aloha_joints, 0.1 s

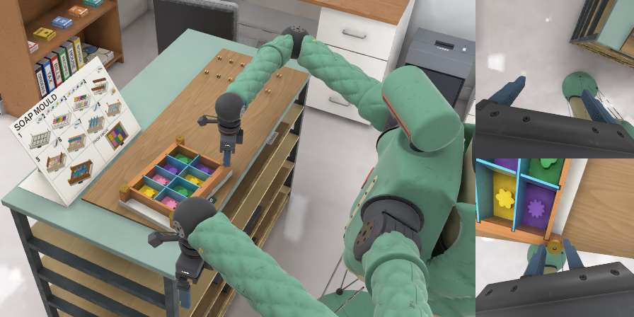R joints 92 40 -85 125 -86 95 -111, 592 -67 87, 0 -1 -100, 28 -96 1, 35. L joints 24 116 -8 128 119 -89 31, 467 510 263, 0 0 -100, 0 -100 0, 110. Torso joints 514. Base. Camera 202 1159 1289, 20 -70 -68, -95 -32 5
[0.412, 2.017, -0.140, 2.233, 2.075, -1.546, 0.533, 1.00, 1.597, 0.698, -1.481, 2.187, -1.504, 1.650, -1.934, 0.32, 0.514, 0.000, 0.000, 0.000]

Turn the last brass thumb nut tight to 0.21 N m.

[0.413, 2.015, -0.145, 2.236, 2.070, -1.542, 0.534, 1.00, 1.584, 0.697, -1.474, 2.187, -1.512, 1.655, -2.412, 0.32, 0.517, 0.000, 0.000, 0.000]
